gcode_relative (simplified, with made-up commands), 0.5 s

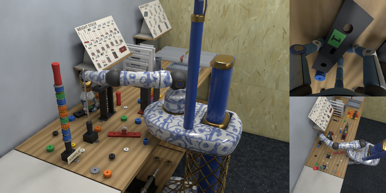R 665 19 13, 1 0 -100, -96 28 -1, 51, tips 0 -43 146, 17 21 143, -21 21 144. Base. Camera -384 1286 955, 40 -79 -46, -90 -45 0

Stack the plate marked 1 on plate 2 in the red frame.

G91 G1 X-0.1 Y0.3 Z5.6 A0.0 B0.0 C0.0 S35.8
M100 (index) 1.3 -2.6 -0.3
M100 (middle) -1.3 -2.3 -1.2
